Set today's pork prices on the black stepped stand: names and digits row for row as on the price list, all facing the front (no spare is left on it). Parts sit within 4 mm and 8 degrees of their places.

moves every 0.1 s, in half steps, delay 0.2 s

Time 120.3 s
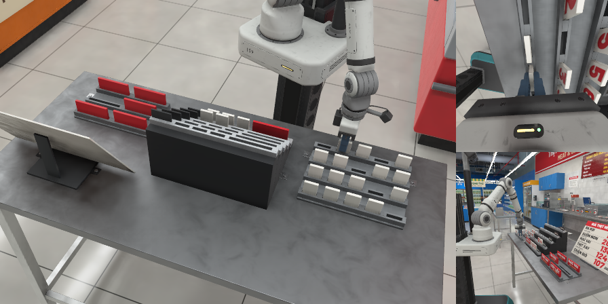C544 R588734494500600500466500406007e573596543

R496432502
R477434503
R455444506
R430460508
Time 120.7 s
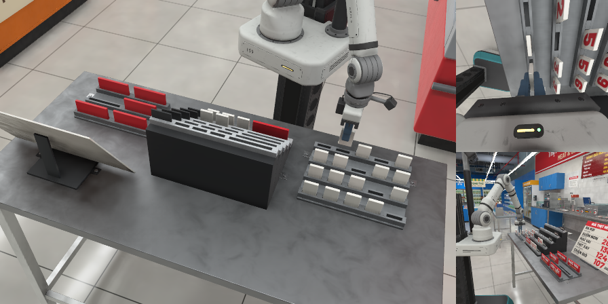C544 R587721494500600500466500406007e571590549

R410472512
R399480512
R396484511
R397490513
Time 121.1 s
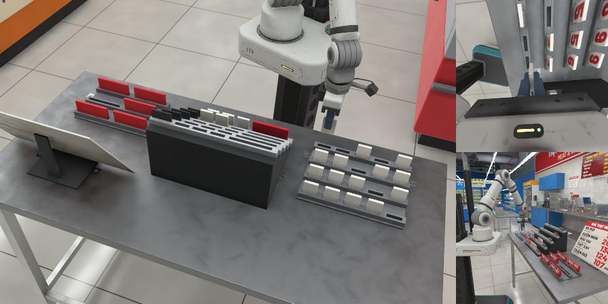C544 R571713497501600500466500406007e562583556

R395494514
R394496512
R394496512
R397500513
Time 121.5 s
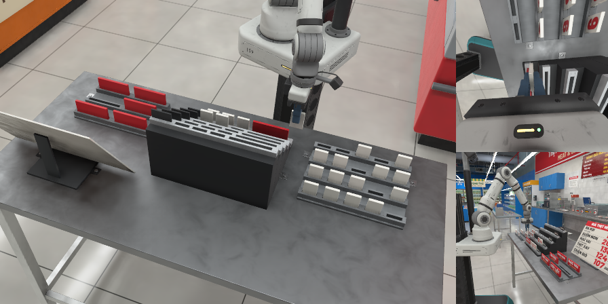C544 R548711499501600500466500406007e551580559

R397502513
R401506511
R409508510
R425512508
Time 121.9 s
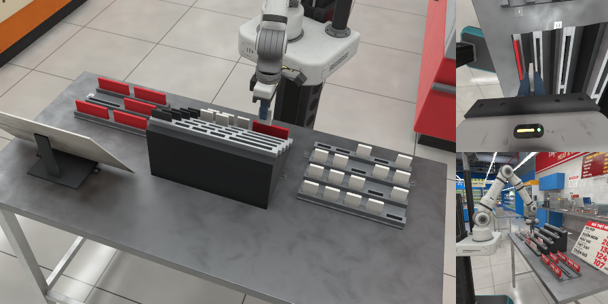C544 R526711502501600500466500406007e540580561

R444514506
R465514504
R483514501
R494510500
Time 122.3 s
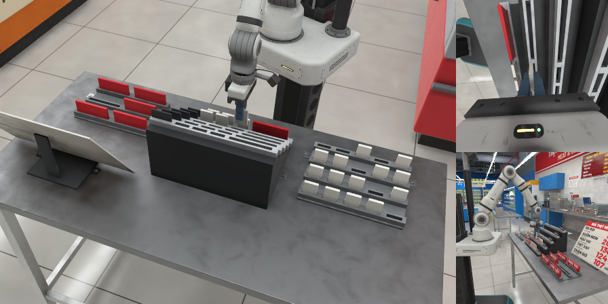C544 R511714504501600500466500406007e532582560

R498506501
R500504500
hold
hold
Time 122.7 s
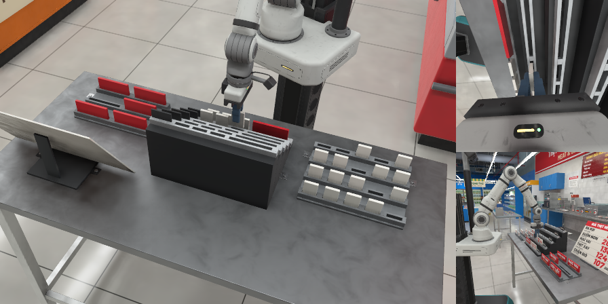C544 R510716504501600500466500406007e530583558

hold
R502506499
R502512499
R500516500
R500516500
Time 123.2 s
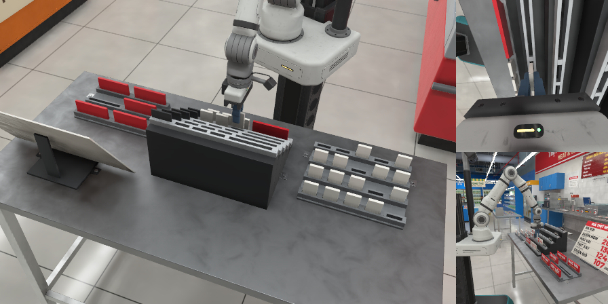C544 R510717504501600500466500406007e530584558

R500520500
R500522500
R500514500
hold
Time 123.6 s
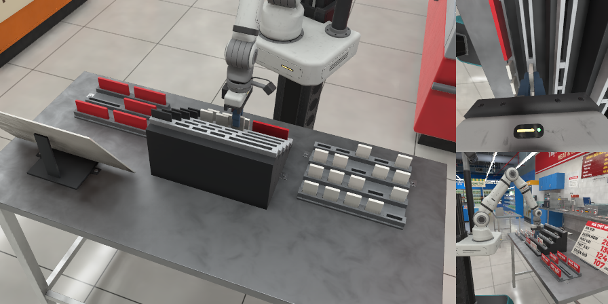C544 R510721504500600500466500406007e529586555

hold
R500500500500500500513
hold
hold
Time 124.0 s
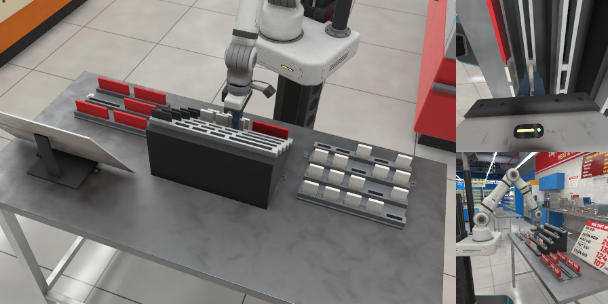C544 R510723504501600500466500406007e529586554

hold
hold
hold
hold
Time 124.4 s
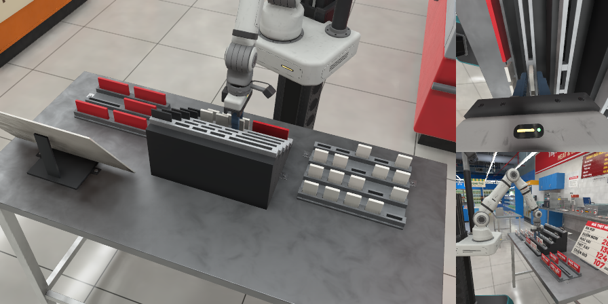C544 R510723504501600500466500406020e529587554

hold
R500482500
R497462503
R480442515
R459434530
R434448545
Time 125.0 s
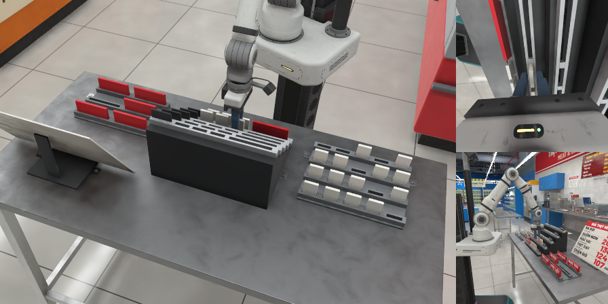C544 R510719504501600500466500406020e530584556

R417472556
R408492560
R406500561501500502500
R407508563
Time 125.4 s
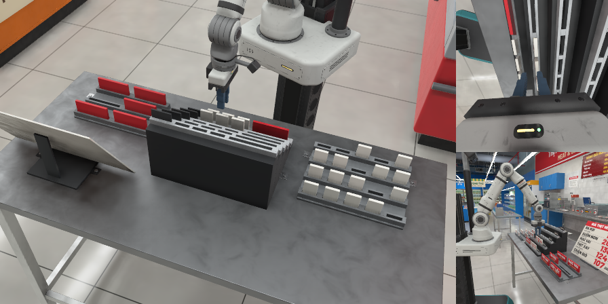C544 R500709511501600499466500406020e526579567

R407514563
R406520561
R407524558
R410526559
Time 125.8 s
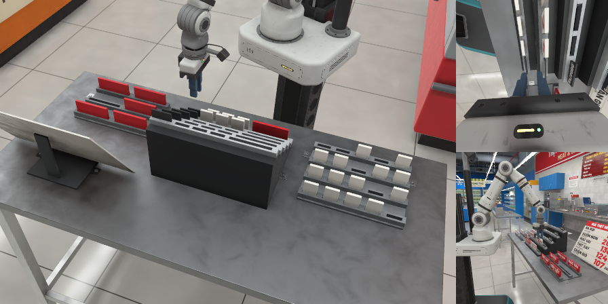C544 R477710527501600499466500406020e517579573

R410528559
R414532558
R418534554
R433532543
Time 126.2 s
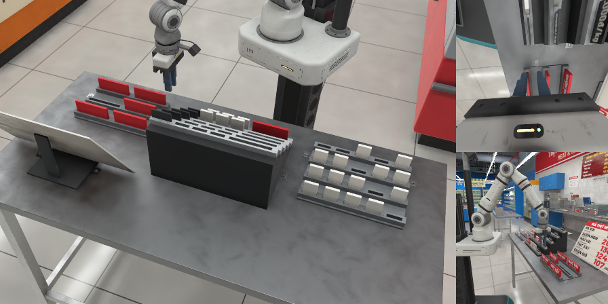C544 R458715540501600499466500406020e504583576

R449528532
R469524519
R485520511
R495512504
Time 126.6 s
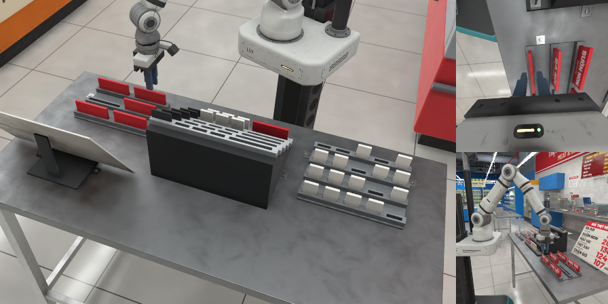C544 R443722549501600499466500406020e494589579

R498508501
hold
hold
hold
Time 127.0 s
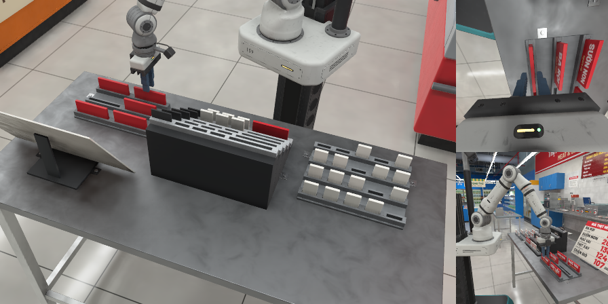C544 R441725551500600500466500406020e491591578

R501522497
R501542497501500502494
R499544498
R499530498500500500500
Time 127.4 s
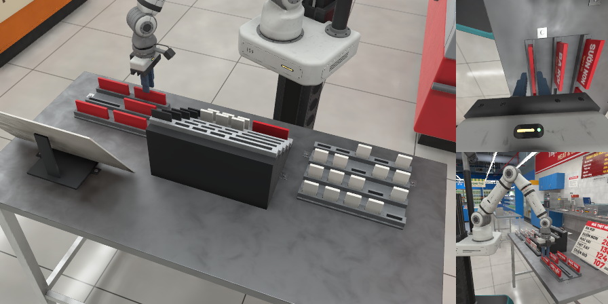C544 R441727551500600500466500406020e490593578

R500514500
hold
hold
R500500500500500500486
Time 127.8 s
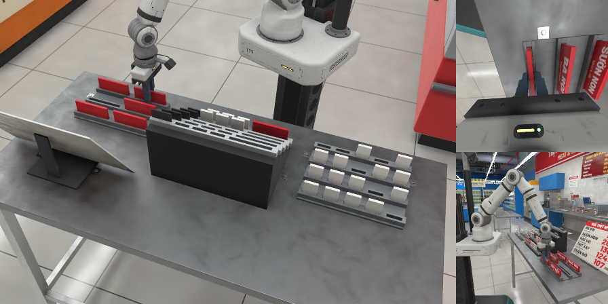C544 R441734550500600500466500406014e487597575

R500500500
hold
hold
hold
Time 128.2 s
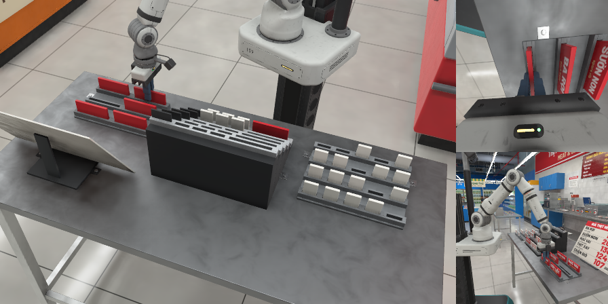C544 R441734550500600500466500406008e487597575

hold
R500484500
R500464500
R503434501
R508412499
R527406487
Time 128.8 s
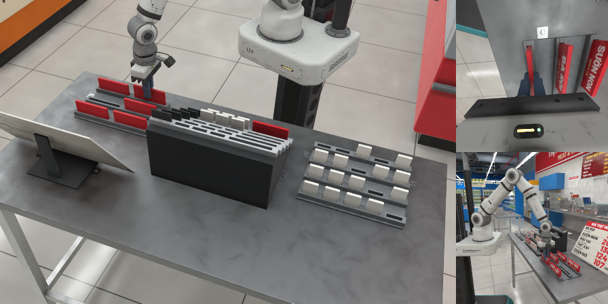C544 R441730550500600500466500406007e488595576

R549416473
R568434461
R580450453
R587464448
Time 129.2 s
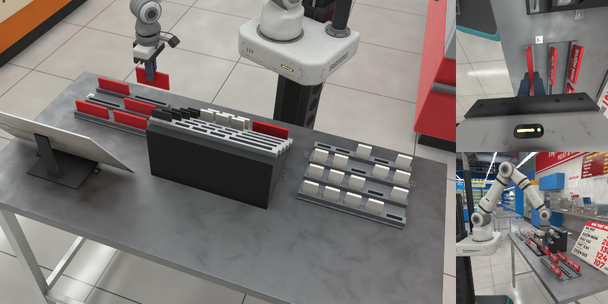C544 R447712547500600500466500406007e501584581

R589470448
R591476447
R592482446
R592486444
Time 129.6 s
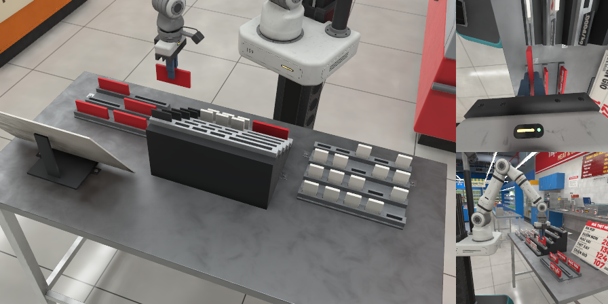C544 R464703536499600500466500406007e514577580

R592488444
R594490445
R594494445
R593496444
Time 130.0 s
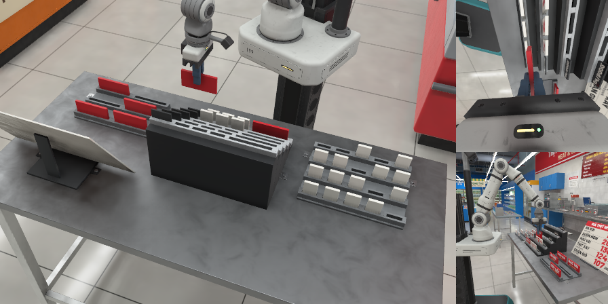C544 R482700526499600501466500406007e525575578

R593500444
R593502444
R592506444
R590514445
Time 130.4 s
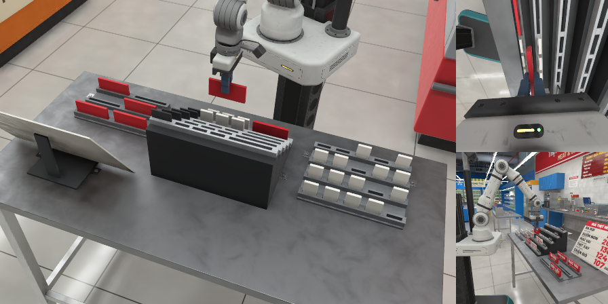C544 R504698512499600501466500406007e533574574

R586522447
R568534456
R549546471
R524554484
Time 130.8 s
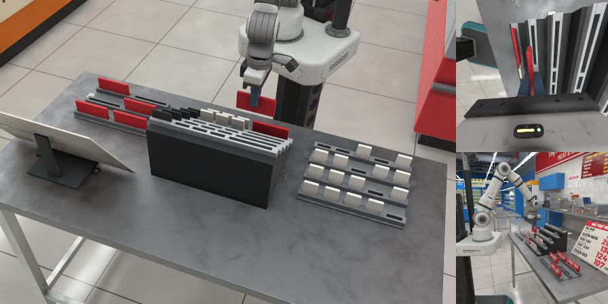C544 R524701501499600501466500406007e540577566

R508554492
R500542500
R499526503
R500514500
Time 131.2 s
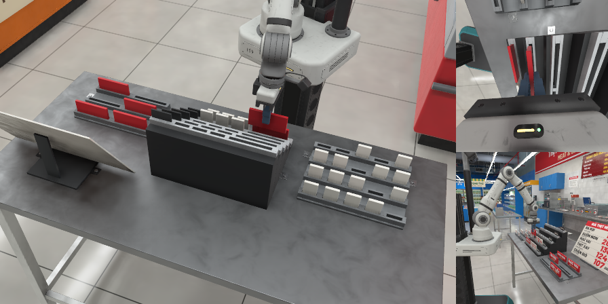C544 R530712496500600501466500406007e541582557

R500508500
hold
R500500500
hold
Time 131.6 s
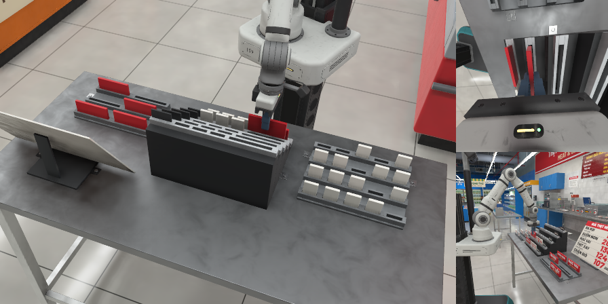C544 R530716497500600500466500406007e541584554

hold
R500506500
R500512500
R500516500
R500518500
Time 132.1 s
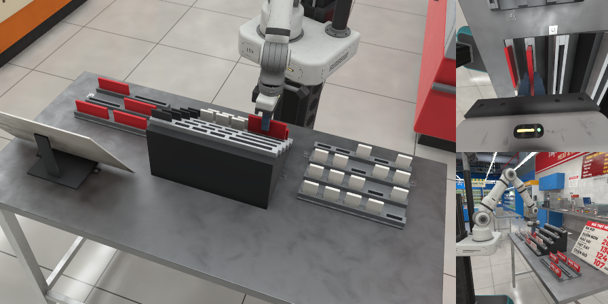C544 R530717497500600500466500406007e541584554

R500520500
R500520500
R500512500
hold
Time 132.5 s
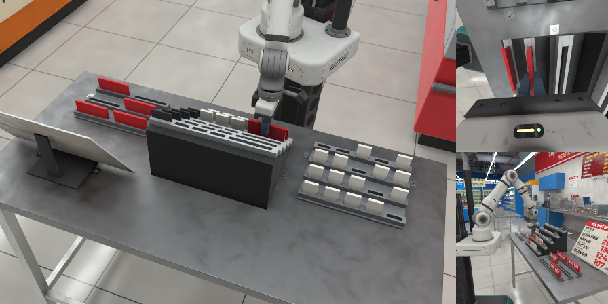C544 R530721496500600500466500406007e540586551

hold
R500500500500500500513
hold
hold
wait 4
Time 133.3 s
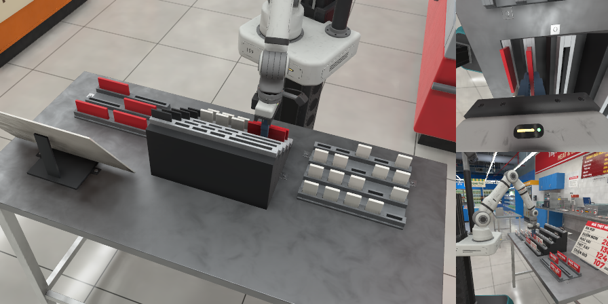C544 R530723497500600500466500406007e540587550

hold
hold
hold
R501484502
R506464500
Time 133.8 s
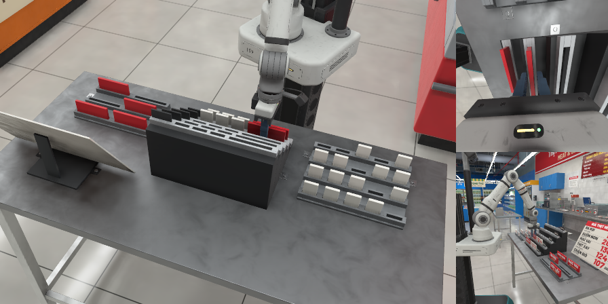C544 R530722496500600500466500406020e540587550

R531448496
R558442489
R580458473
R588482457
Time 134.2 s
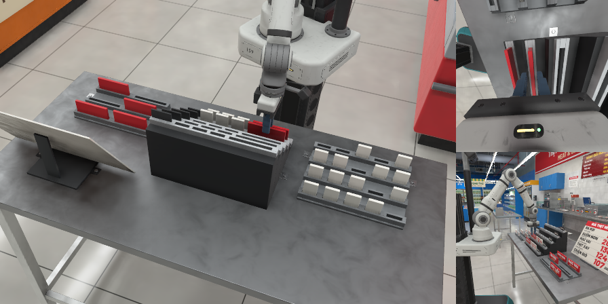C544 R533716496500600500466500406020e542584554

R586508440
R577524431
R565536427
R551544431
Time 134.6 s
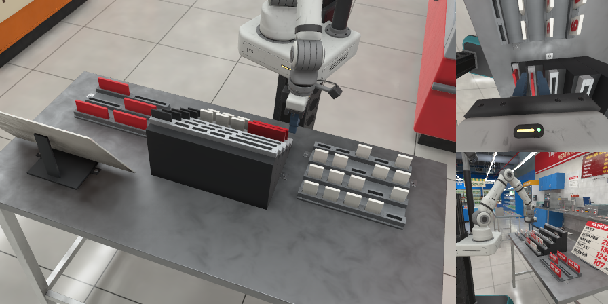C544 R550711487499600501466500406020e551585552

R536546441
R523540456497500499500
R513530473
R505522487
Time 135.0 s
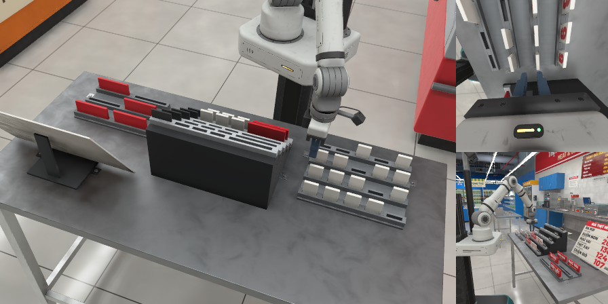C544 R562720473499600501466501406020e557596540

R500514496
R499508498
hold
R500500500
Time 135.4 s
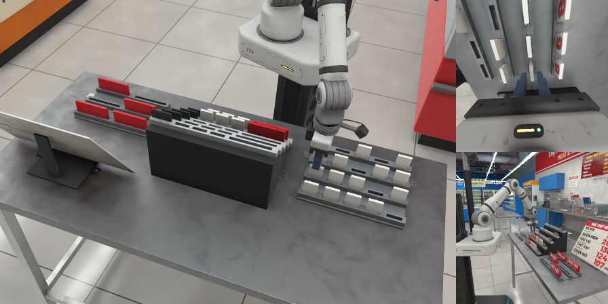C544 R563725469500600500466500406020e558601536

hold
hold
R501520502
R501538502500500500494
R500540500
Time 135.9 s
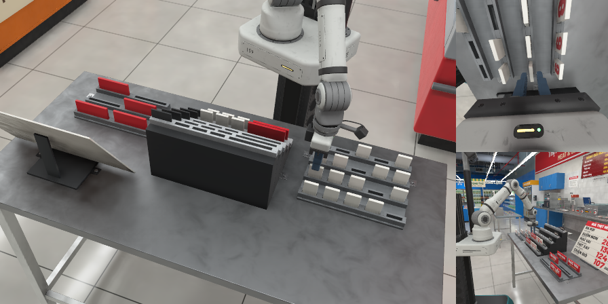C544 R563726469500600500466500406020e558601536

R500530500
R498516501
hold
R500500500
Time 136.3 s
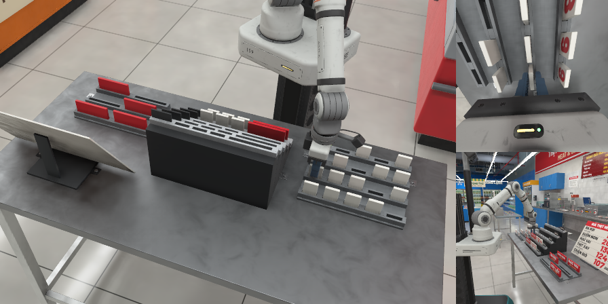C544 R563734469500600500466500406014e558605532

R501498502500500500486
hold
R500500500
hold
